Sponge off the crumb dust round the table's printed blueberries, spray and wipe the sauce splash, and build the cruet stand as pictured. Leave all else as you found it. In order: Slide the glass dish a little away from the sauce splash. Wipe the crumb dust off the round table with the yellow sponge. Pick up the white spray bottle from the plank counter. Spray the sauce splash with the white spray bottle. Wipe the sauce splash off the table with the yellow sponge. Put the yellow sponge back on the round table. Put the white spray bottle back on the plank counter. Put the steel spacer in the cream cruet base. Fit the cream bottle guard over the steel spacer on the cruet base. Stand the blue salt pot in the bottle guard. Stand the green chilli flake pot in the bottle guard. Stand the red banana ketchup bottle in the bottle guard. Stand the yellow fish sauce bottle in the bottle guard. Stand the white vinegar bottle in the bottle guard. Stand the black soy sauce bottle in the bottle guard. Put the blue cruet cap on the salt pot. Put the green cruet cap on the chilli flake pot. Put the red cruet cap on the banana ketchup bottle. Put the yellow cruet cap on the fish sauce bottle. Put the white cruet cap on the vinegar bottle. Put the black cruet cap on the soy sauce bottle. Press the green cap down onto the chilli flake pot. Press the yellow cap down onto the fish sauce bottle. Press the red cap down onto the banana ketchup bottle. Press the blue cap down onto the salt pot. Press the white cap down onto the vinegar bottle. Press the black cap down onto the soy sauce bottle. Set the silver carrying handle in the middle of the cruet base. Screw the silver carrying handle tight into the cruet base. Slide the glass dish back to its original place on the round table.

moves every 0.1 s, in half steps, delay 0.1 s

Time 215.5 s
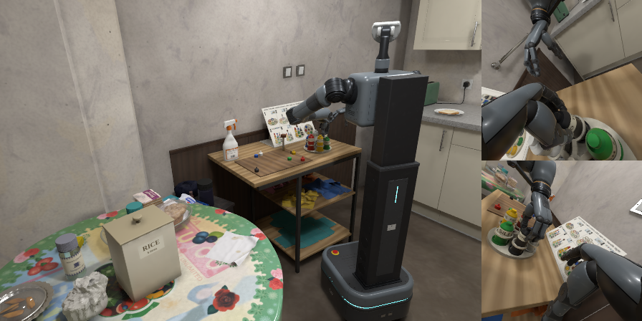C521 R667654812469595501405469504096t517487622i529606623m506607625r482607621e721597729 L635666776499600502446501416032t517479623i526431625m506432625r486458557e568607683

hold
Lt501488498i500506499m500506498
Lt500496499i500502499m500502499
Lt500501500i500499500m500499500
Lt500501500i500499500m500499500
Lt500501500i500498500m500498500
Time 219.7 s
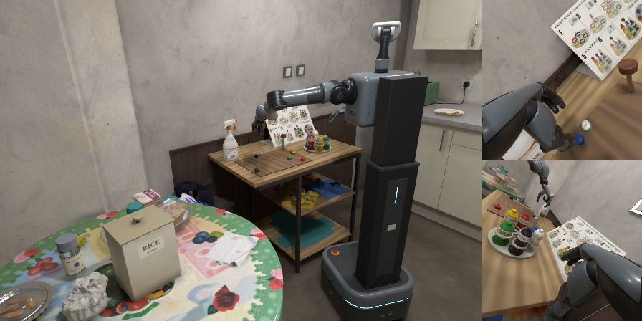C521 R667654811469595501405469504096t517487622i529606623m506607625r482607621e721597729 L516656738500600501535501406053t517488624i527419625m506418625r487460566e537575631

L474590492499496502500
L492592498e511560518
L500576500
L502554501
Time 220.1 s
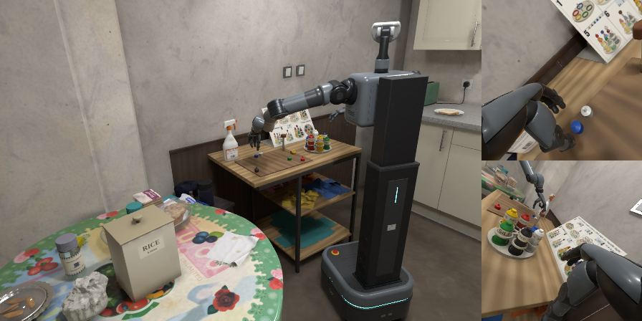C521 R666654812470595501405470504096t517487622i529606623m506607625r482607621e721598729 L512674737500600500536500407053t517488624i527419625m506418625r487460566e539587635

L502526501
hold
L500500500
hold
L501502498t500497500i500503500m500504499
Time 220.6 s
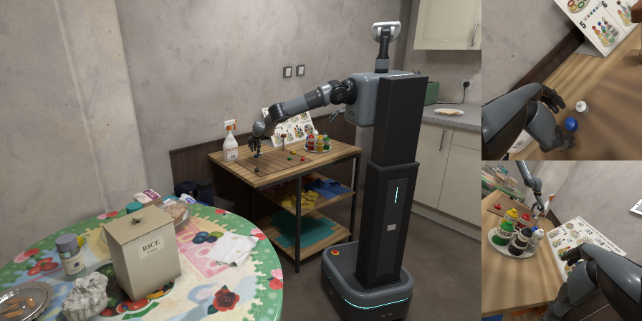C521 R667654812469595501405469505096t517487622i529606623m506607625r482607621e721598729 L513678737500600500536500407053t517488624i527419625m506418625r487460566e540590635

L501512498t500495500i500505500m500506499
L502524501t500495500
L502530501t500495500i500505500m500505500
L502526501t500496500i500505500m500504500
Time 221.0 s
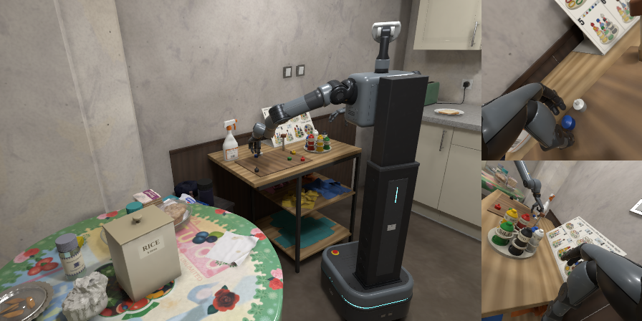C521 R667654812469595501405469504096t517487622i529606623m506607625r482607621e721598729 L513683737500600500536500407041t517483624i526425625m506425624r487460566e541593636

L502516501t500496500i500505500m500504500
L500504500t500496500i500505500m500504500
Lt500496500i500505500m500504500
Lt500496500i500505500m500504500
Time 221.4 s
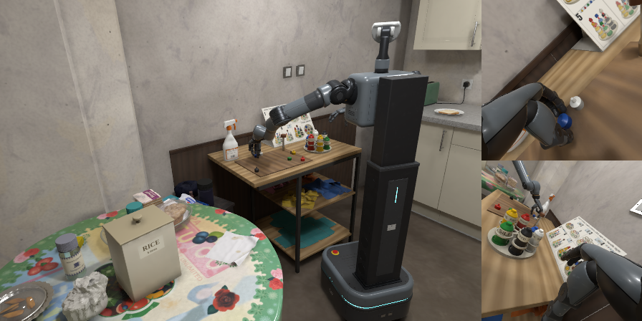C521 R667654812469595501405469504096t517487622i529606623m506607625r482607621e721598729 L513684737500600500536500407031t517478624i526431625m506430624r487460566e541595637

Lt500496500i500505500m500504500
Lt500496500i500505500m500504500
Lt500495500i499505500m500504500
Lt500495500i499505500m500504500
